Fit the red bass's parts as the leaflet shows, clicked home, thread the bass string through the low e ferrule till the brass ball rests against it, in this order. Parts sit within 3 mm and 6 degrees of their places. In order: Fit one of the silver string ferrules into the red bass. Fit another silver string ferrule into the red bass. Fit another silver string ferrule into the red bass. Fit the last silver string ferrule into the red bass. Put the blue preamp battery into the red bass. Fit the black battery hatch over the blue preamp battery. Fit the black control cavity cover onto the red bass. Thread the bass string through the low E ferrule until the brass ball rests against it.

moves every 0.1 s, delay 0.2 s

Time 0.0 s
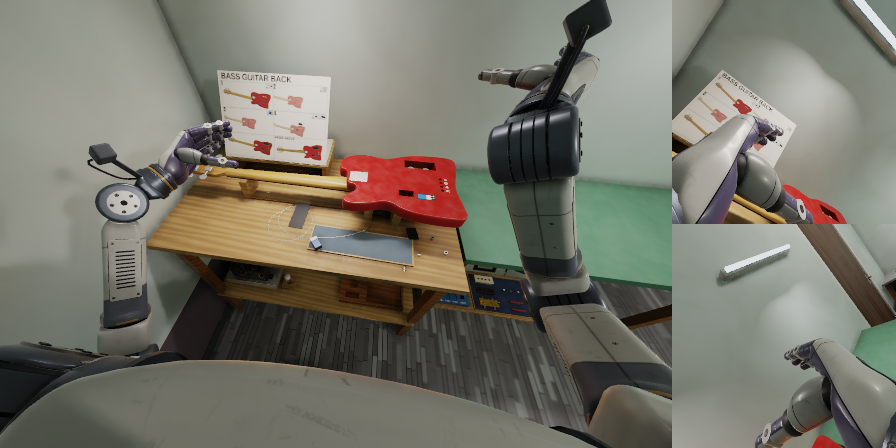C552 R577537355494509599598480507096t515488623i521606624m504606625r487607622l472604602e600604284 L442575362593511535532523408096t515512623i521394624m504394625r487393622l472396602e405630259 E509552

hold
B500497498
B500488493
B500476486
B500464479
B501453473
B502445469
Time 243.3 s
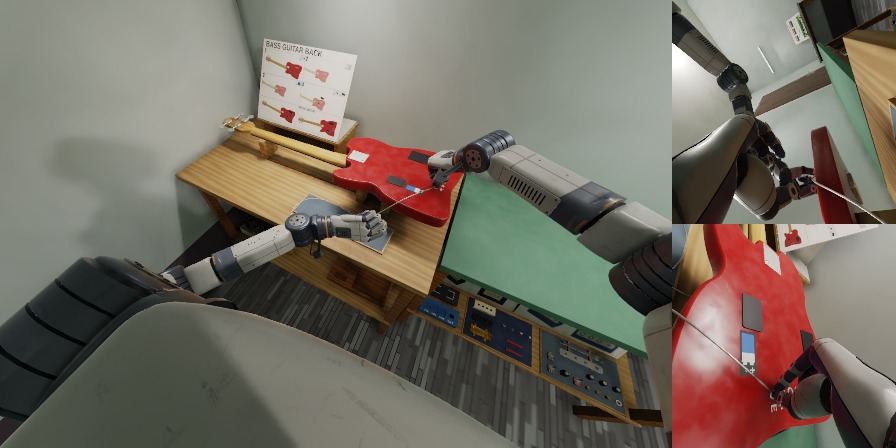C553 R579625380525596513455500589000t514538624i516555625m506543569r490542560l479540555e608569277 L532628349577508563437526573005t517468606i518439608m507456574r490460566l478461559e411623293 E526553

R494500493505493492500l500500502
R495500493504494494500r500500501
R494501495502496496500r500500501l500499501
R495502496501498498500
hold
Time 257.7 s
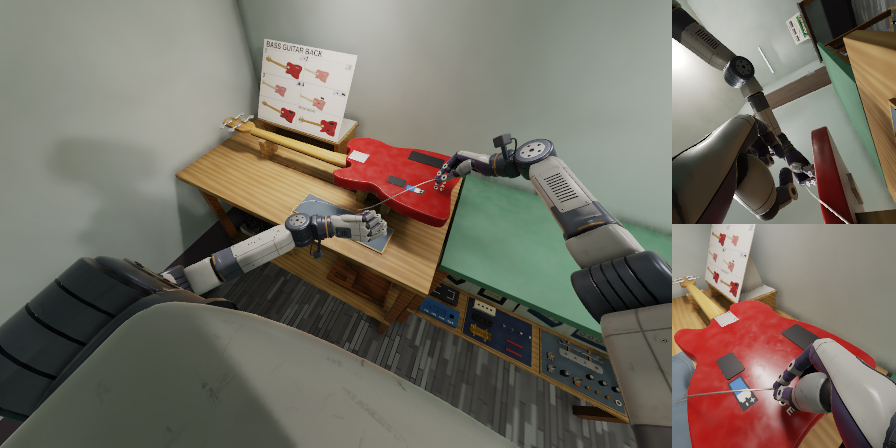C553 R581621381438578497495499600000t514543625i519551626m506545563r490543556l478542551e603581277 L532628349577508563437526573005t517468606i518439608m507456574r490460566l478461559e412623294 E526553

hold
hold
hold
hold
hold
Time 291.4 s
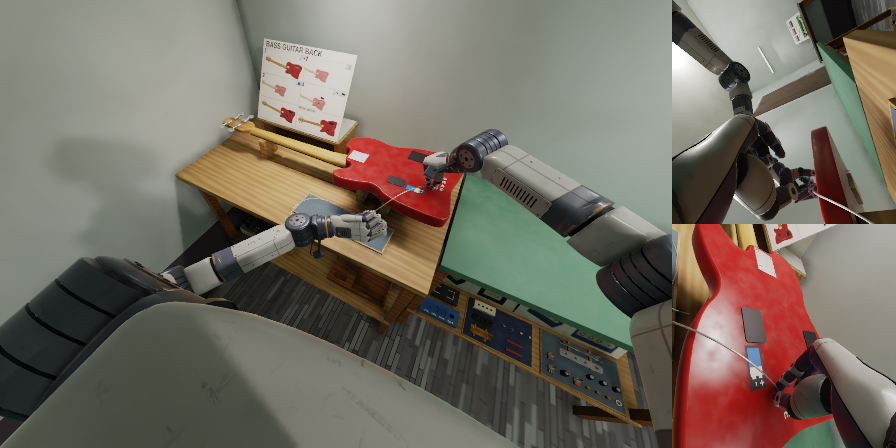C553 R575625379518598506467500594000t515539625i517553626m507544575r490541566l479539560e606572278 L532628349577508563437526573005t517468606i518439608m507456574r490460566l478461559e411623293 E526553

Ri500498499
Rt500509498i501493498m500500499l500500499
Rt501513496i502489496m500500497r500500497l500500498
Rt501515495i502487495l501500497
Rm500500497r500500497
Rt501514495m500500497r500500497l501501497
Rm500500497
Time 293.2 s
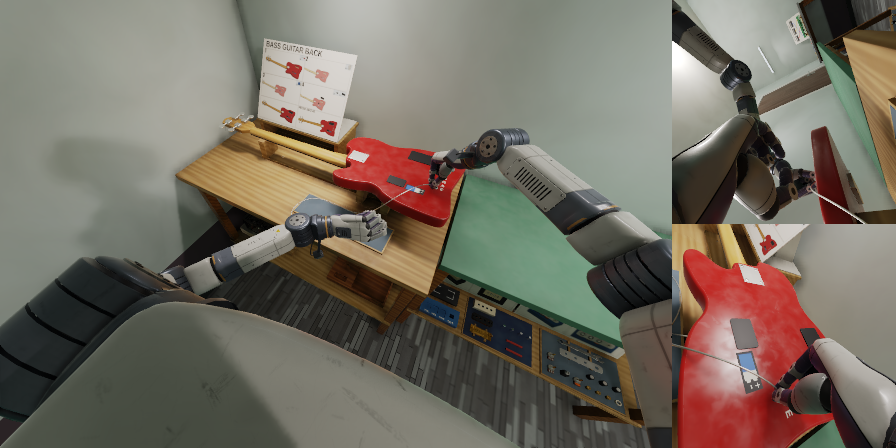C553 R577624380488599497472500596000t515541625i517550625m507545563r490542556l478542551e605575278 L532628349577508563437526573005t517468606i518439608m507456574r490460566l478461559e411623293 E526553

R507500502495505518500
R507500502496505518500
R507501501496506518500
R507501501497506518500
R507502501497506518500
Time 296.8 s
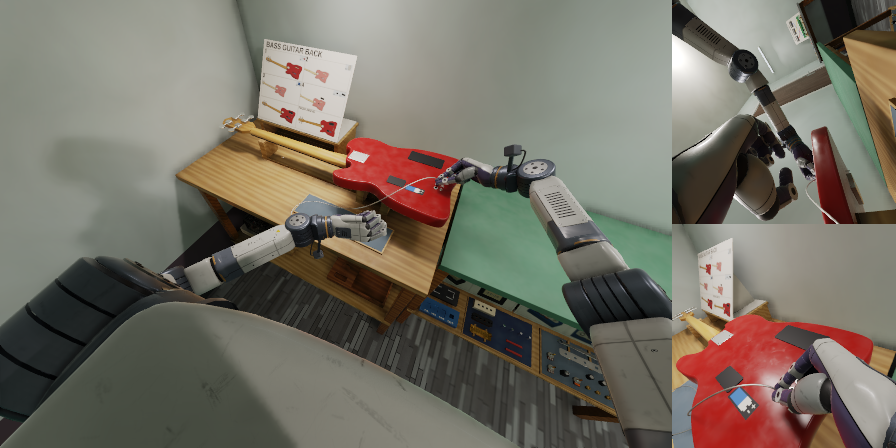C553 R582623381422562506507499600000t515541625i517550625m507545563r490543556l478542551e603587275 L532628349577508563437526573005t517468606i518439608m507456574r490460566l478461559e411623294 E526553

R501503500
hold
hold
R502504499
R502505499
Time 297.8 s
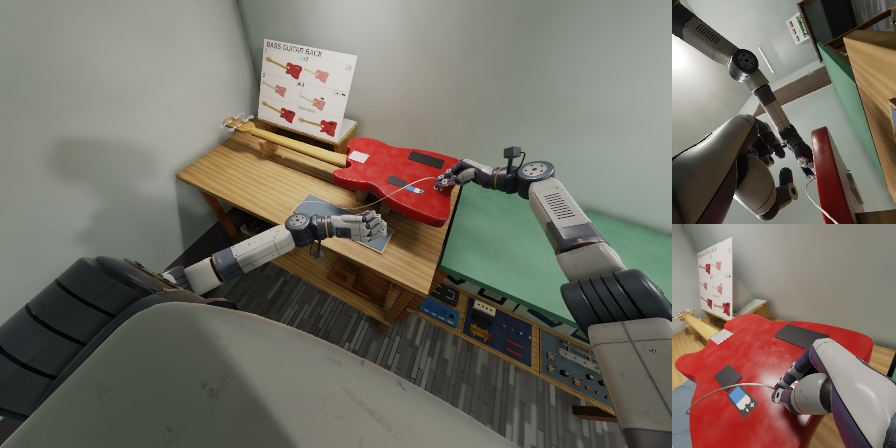C553 R582624381422562506507499600000t515540626i517550625m507545563r490543556l478542551e603588275 L532628349577508563437526573005t517468606i518439608m507456574r490460566l478461559e412623293 E526553

R503500501499500502500
R504500501500500503500
R505501501500500505500
R505501501500501505500
R505502501500501505500
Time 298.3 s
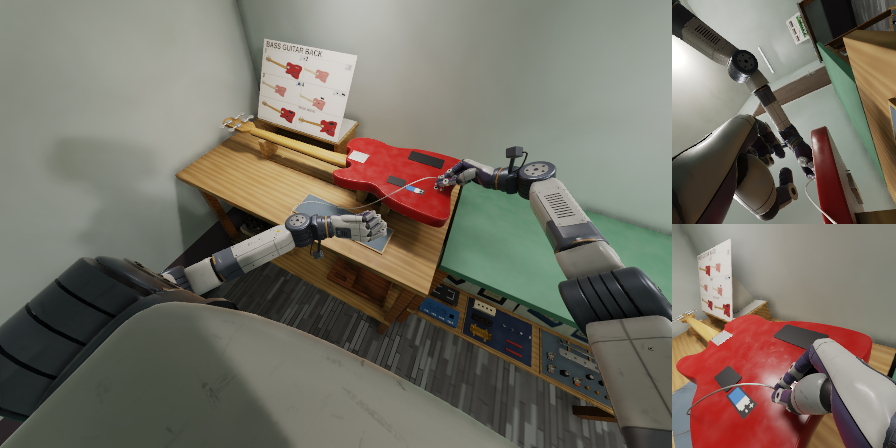C553 R583624381420559506507500600000t515540626i517550625m507545563r490543556l478542551e601587276 L532628349577508563437526573005t517468606i518439608m507456574r490460566l478461559e411623293 E526553

R505502500501502504500
R505502500501502503500
R504502500500502501500
hold
hold
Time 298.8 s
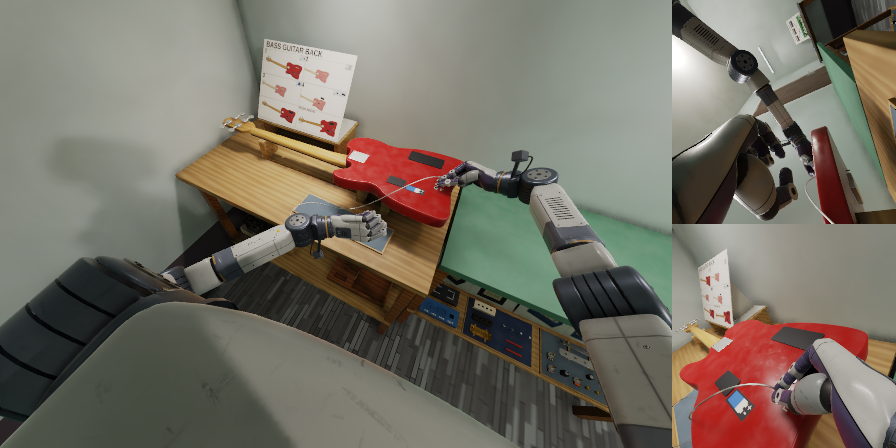C553 R585624381416554508510500600000t515539626i517550625m507545563r490543556l478542551e600588276 L532628349577508563437526573005t517468606i518439608m507456574r490460566l478461559e411623293 E526553

hold
hold
hold
hold
hold
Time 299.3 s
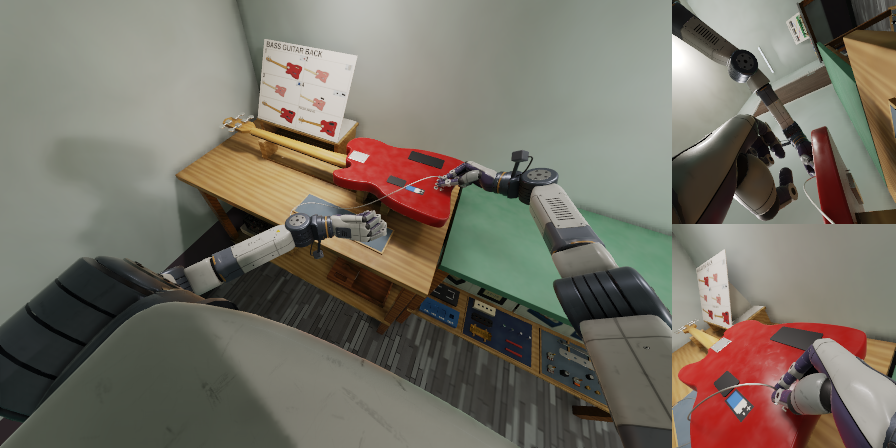C553 R585624381417554509510500599000t515539626i517550625m507545563r490543556l478542551e601588276 L532628349577508563437526573005t517468606i518439608m507456574r490460566l478461559e412623293 E526553

hold
hold
hold
hold
hold
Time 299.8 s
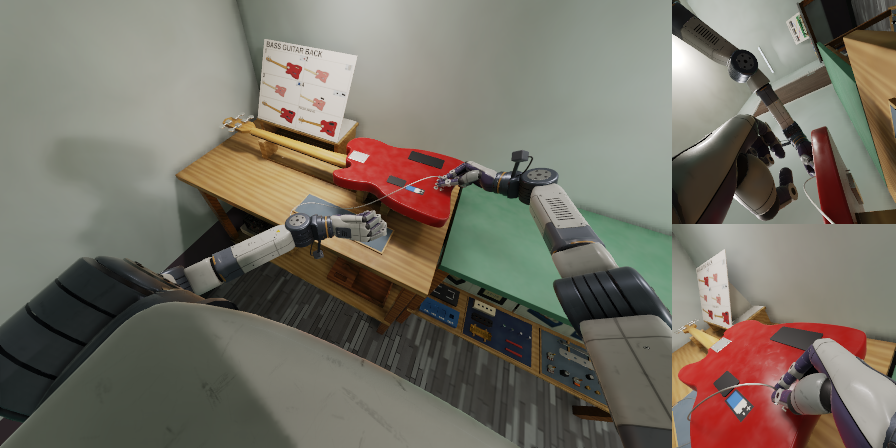C553 R585624381417554509510500599000t515539626i517550625m507545563r490543556l478542551e601588276 L532628349577508563437526573005t517468606i518439608m507456574r490460566l478461559e412623293 E526553

hold
hold
hold
hold
hold
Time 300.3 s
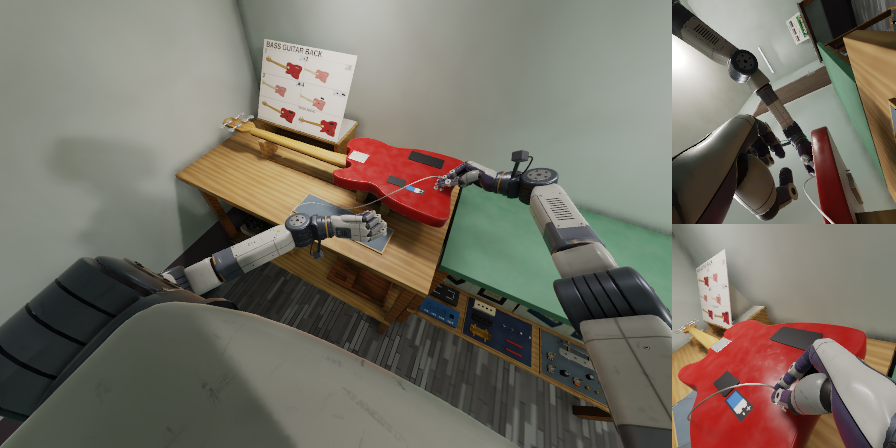C553 R585624381417554509510500599000t515539626i517550625m507545563r490543556l478542551e601588276 L532628349577508563437526573005t517468606i518439608m507456574r490460566l478461559e412623293 E526553

hold
hold
R500501500
R499502500500500498500
R499502500500499497500
R498502500500498497500
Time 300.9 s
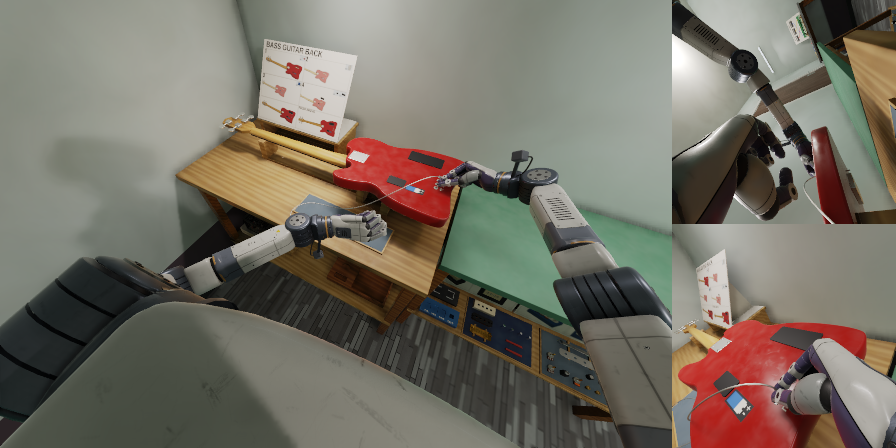C553 R585624381417554509510500599000t515539626i517550625m507545563r490543556l478542551e601589275 L532628349577508563437526573005t517468606i518439608m507456574r490460566l478461559e412623293 E526553

R497502500499498497500
R497501500
R497501500500499497500
R497501501500498497500
hold
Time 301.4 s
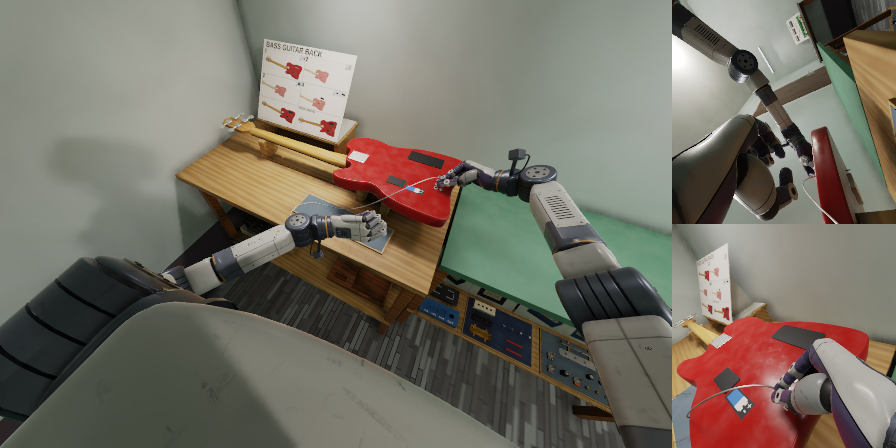C553 R584624381419558507508500600000t515539626i517550625m507545563r490543556l478542551e602588275 L532628349577508563437526573005t517468606i518439608m507456574r490460566l478461559e411623293 E526553

hold
hold
hold
R500503500500500499500
R499503500500500498500
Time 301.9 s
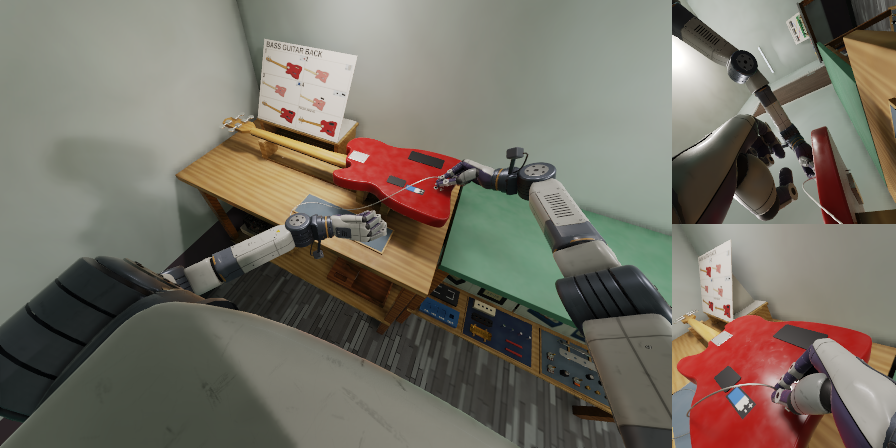C553 R583624381420560506507500600000t515539626i517550625m507545563r490543556l478542551e601587276 L532628349577508563437526573005t517468606i518439608m507456574r490460566l478461559e411623293 E526553

R499504500499500497500
R499505500
hold
R500504501500500499500
hold
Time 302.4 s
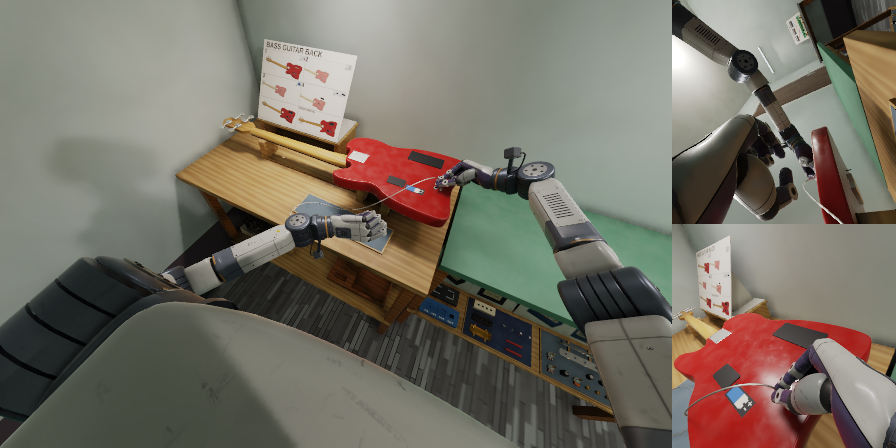C553 R583625381422562505507500600000t515539626i517550625m507545563r490543556l478542551e602588275 L532628349577508563437526573005t517468606i518439608m507456574r490460566l478461559e411623293 E526553

hold
R498502501500500499500
R497503501500500498500
R497504500500500497500
R498505500500499497500
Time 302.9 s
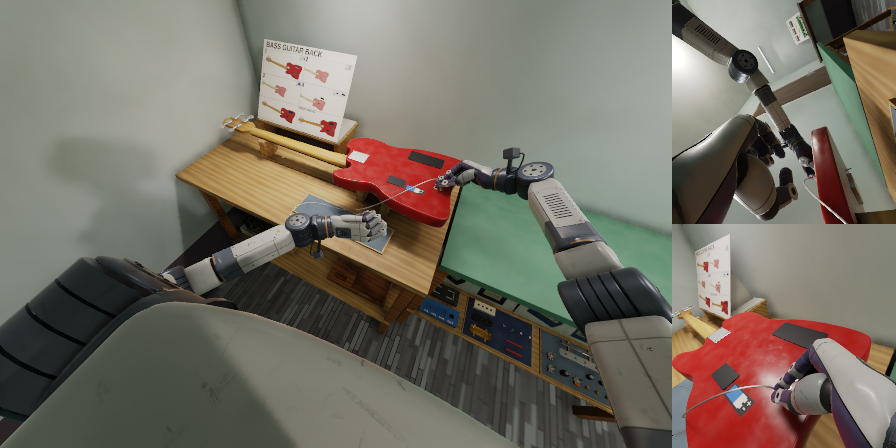C553 R583625381423563506507500600000t515539626i517550625m507545563r490543556l478542551e602588275 L532628349577508563437526573005t517468606i518439608m507456574r490460566l478461559e411623293 E526553

R498504500500499497500
hold
R500503501
hold
hold
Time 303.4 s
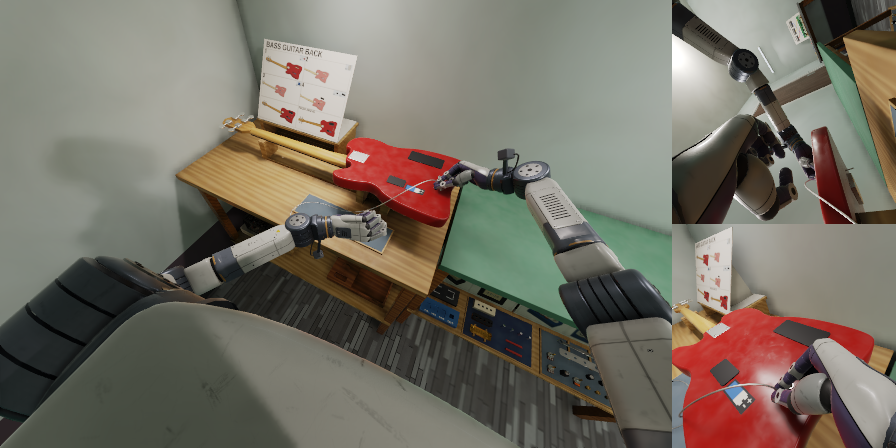C553 R582626381425566505506499600000t515539626i517550625m507545563r490543556l478542551e602588275 L532628349577508563437526573005t517468606i518439608m507456574r490460566l478461559e412623294 E526553

R500502501499501499500
hold
hold
hold
Rt501513496i502490496m500500501r500500501l500500501
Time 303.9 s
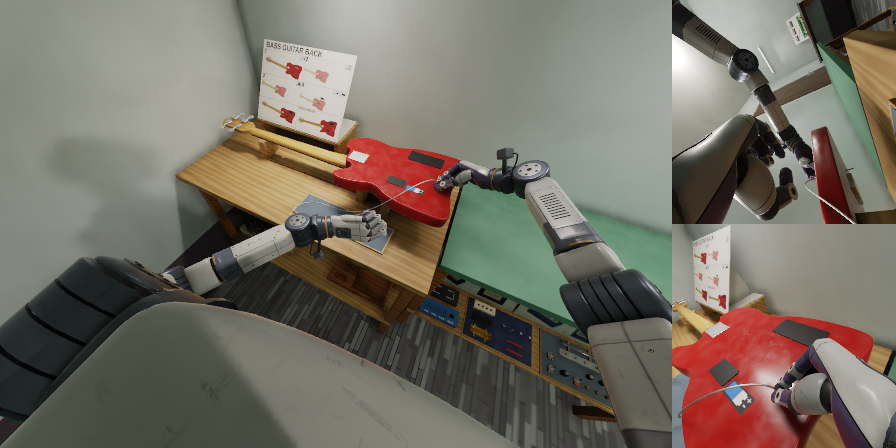C553 R582626381426567505507500600000t515539626i517550625m507545563r490543556l478542551e603588275 L532628349577508563437526573005t517468606i518439608m507456574r490460566l478461559e411623294 E526553

R500500500t500505498i500498499m500499505r500498503l501499504
Rt500496498i499508500m500499509r500498506l501498506
R500498501500499499500t499492499i498511500m500501507r500498508l501498506
R498494500500496494500t499492499i498512500m500500506l500499502
R495490499500492487500t499494499i499506500m500500502r500500504l500500502
R493489499501490483500m500500501l500500502
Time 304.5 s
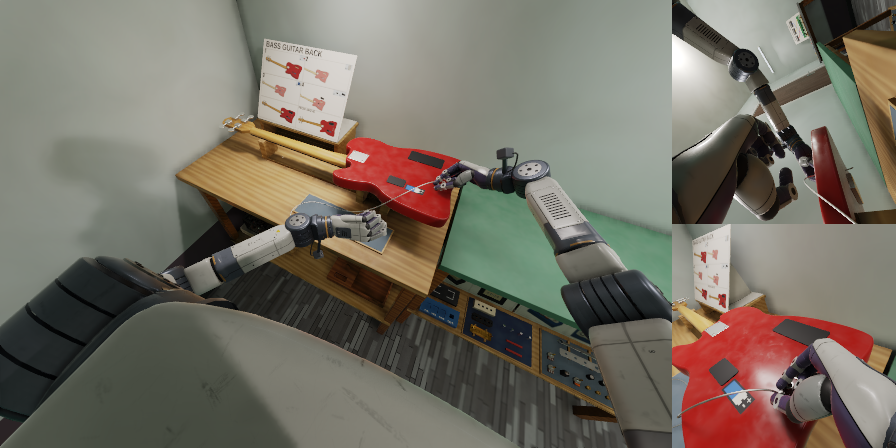C553 R582626381428569503505500600006t514532625i516560625m507545572r490540564l479540557e603587274 L532628349577508563437526573005t517468606i518439608m507456574r490460566l478461559e411623293 E526553

R491491499501490482500t501499499m500499501
R491493500501490482500t501501500
R491494500501490482500t501502501l500499501
R491496499502489482500t500502501e500485505
R492497499503490484500
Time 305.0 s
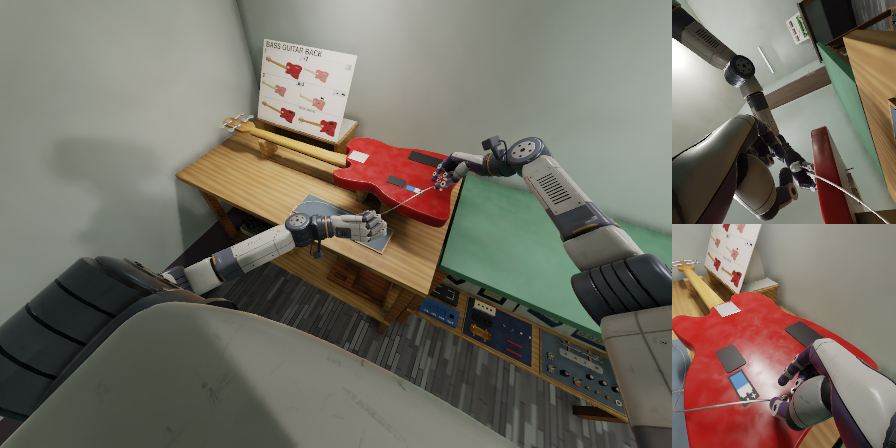C553 R579622380452587494488500599007t515530624i515562625m507543574r490540566l478539559e603580277 L532628349577508563437526573005t517468606i518439608m507456574r490460566l478461559e411623293 E526553

R495498499502494489500t500501500
hold
hold
hold
R499500498502495495500t501501500
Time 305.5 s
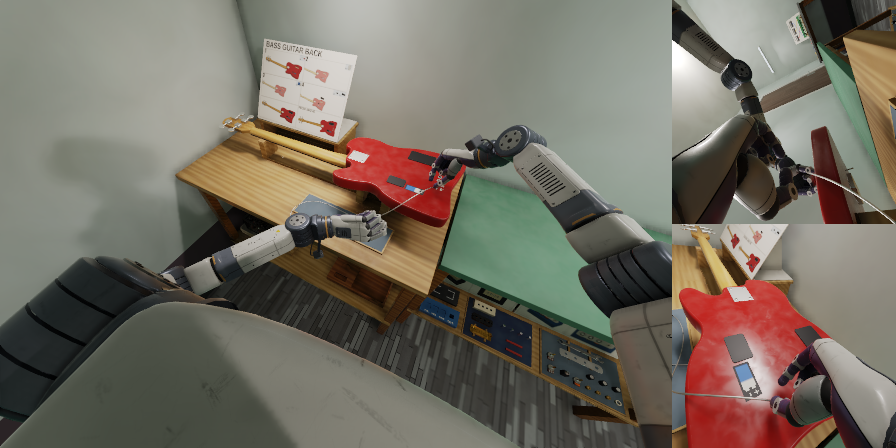C553 R577622380467594493479500598006t515532624i515562625m507543574r490540566l478539560e604577278 L532628349577508563437526573005t517468606i518439608m507456574r490460566l478461559e411623293 E526553

R497500496503491488500
R495500495504489484500
R495501495505489484500
R496503496506489485500
R496504496507489485500
R496505497507488485500
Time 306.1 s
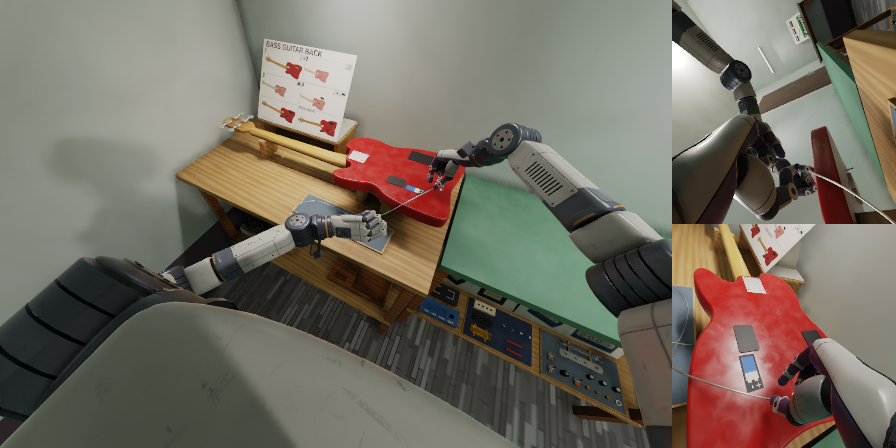C553 R576622378488599496464500593005t515533624i515562625m507543574r490540566l478539560e606575277 L532628349577508563437526573005t517468606i518439608m507456574r490460566l478461559e411623293 E526553

R497506497507488486500t499499500
R498505499508489487500
R498505499507491488500e506496495
R499504499505494492500
hold
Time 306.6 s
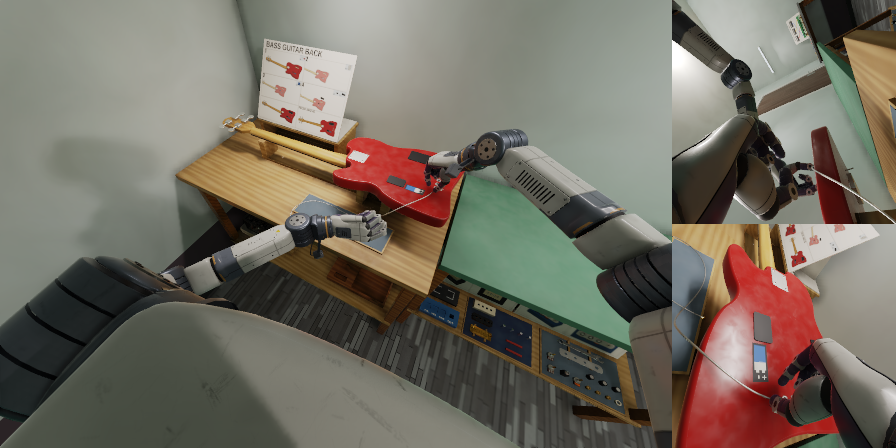C553 R576624377512599508447499585005t516532624i515562625m507543574r490540566l478539560e608574275 L532628349577508563437526573005t517468606i518439608m507456574r490460566l478461559e411623293 E526553

hold
Rt498500500
R500501501
R500498501499501501500t498498500i500502500
R501494501498503504500
R502490502496505507500t499497500
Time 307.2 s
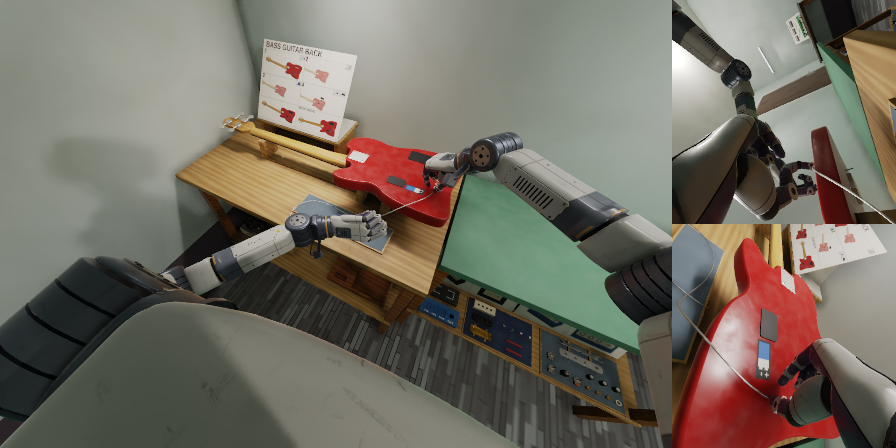C553 R576625377517598512444500583005t515532624i515562625m507543574r490540566l478539560e609573275 L532628349577508563437526573005t517468606i518439608m507456574r490460566l478461559e411623293 E526553

R502487503493508511500
R502485504492509513500t501499500
R502485505492510514500t501501500
R502487505493510515500
R502488505493510515500
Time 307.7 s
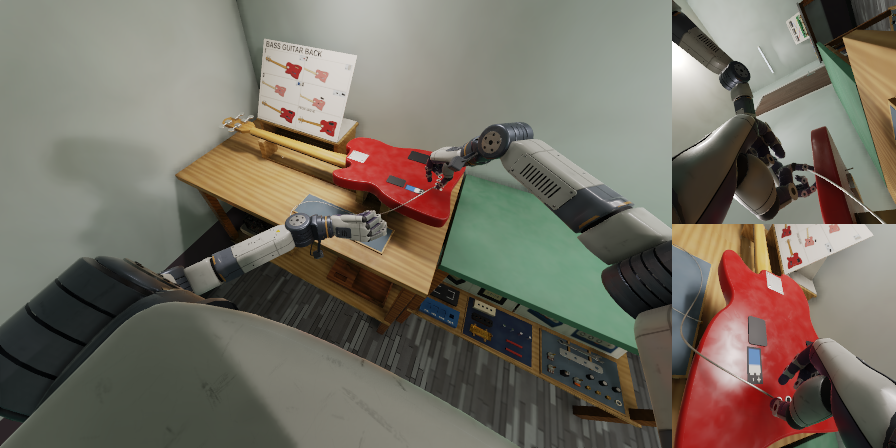C553 R576619378502600501454500589009t514529624i516563625m507543574r490540566l478539560e606572278 L532628349577508563437526573005t517468606i518439608m507456574r490460566l478461559e411623293 E526553

R503491505494510515500
R502494505495510516500
R502498503496508512500
R502499501498505507500
hold
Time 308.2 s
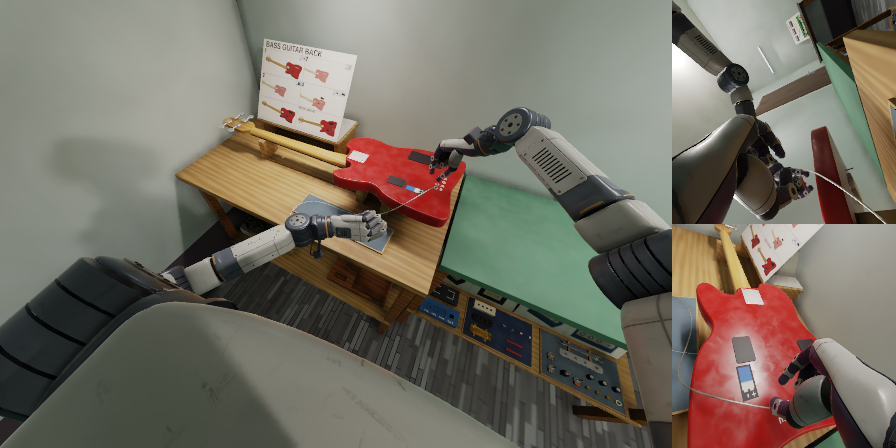C553 R576615380475596493470500595008t515530624i516563625m507543574r490540566l478539560e603572280 L532628349577508563437526573005t517468606i518439608m507456574r490460566l478461559e411623293 E526553

R500500500500500500500
hold
hold
R508500495499503503500t500499500i499501500
R517500489498506507500
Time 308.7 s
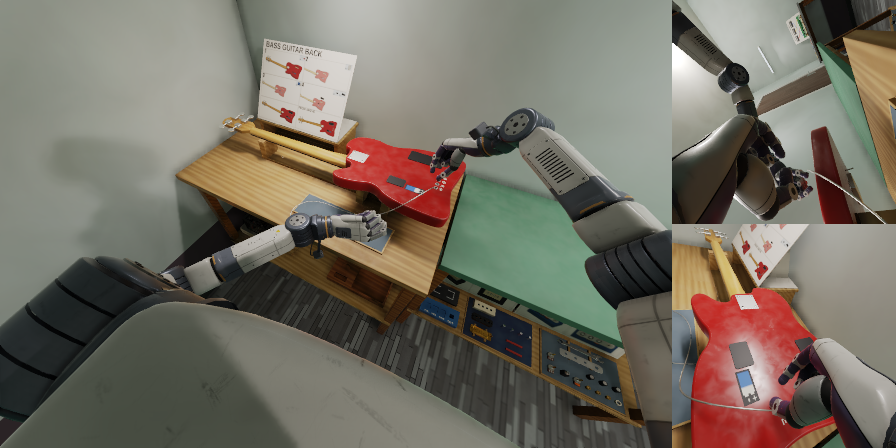C553 R576614380472596492472500596008t515530624i516563625m507543574r490540566l478539560e603572280 L532628349577508563437526573005t517468606i518439608m507456574r490460566l478461559e411623293 E526553

R525503485497509512500i500501500
R527506484497511515500
R526510485497512516500
R524511487498512516500e517514478
R521512489499513516500
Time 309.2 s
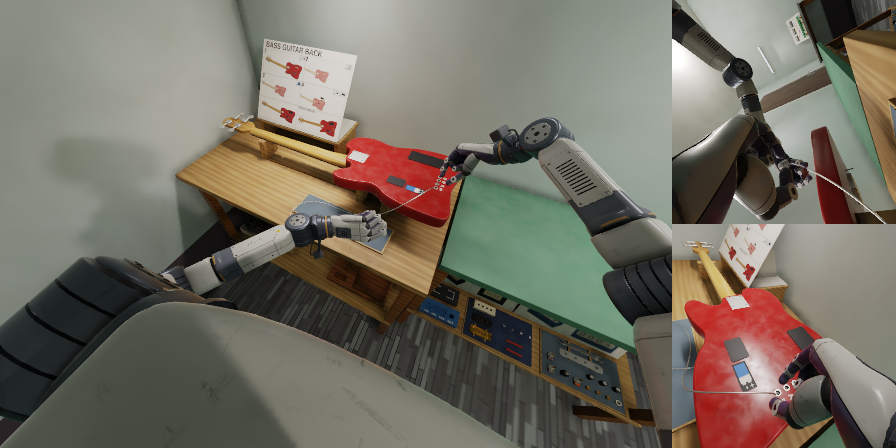C553 R585616374455589493485500599009t515529624i515564625m507543574r490540566l478539560e611578271 L532628349577508563437526573005t517468606i518439608m507456574r490460566l478461559e411623293 E526553

R521514489499513516500
R519515489500512517500
R518516491501512517500
R517519492502513516500
R514520494502513516500
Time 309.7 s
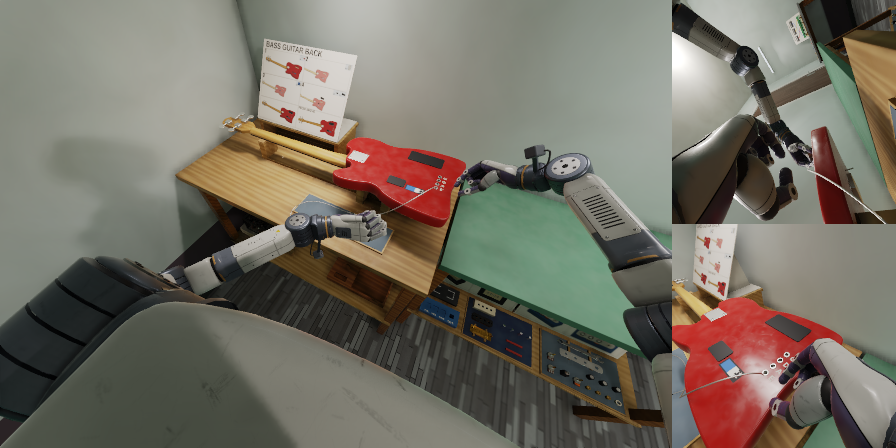C553 R594621369432573504506500600009t515529624i515564625m507543574r490540566l478539560e617587260 L532628349577508563437526573005t517468606i518439608m507456574r490460566l478461559e411623293 E526553

R512522494503513516500
R509523496504512516500
R507525497504512515500
R503525499505512515500
R498525501506513515500
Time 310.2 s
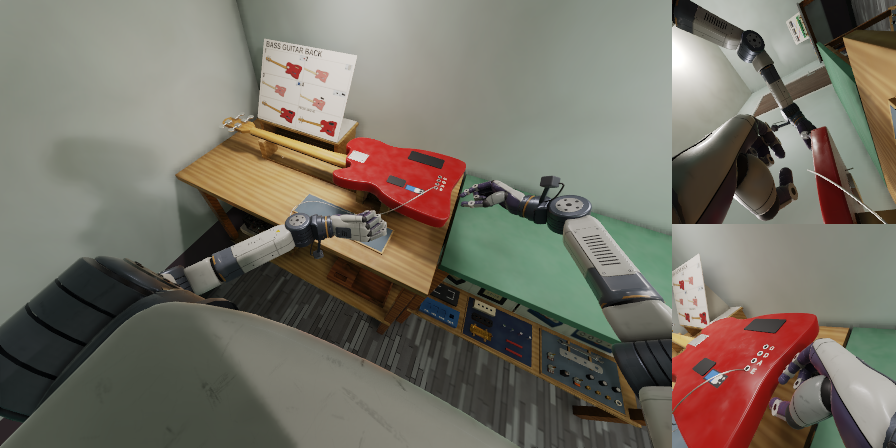C553 R600631367418551524528500596009t515529624i515564625m507543574r490540566l478539560e615600252 L532628349577508563437526573005t517468606i518439608m507456574r490460566l478461559e411623293 E526553

R494525503506513515500
R490524504507513515500
R485521506508512515500
R480517509508512514500
R477512512508512513500
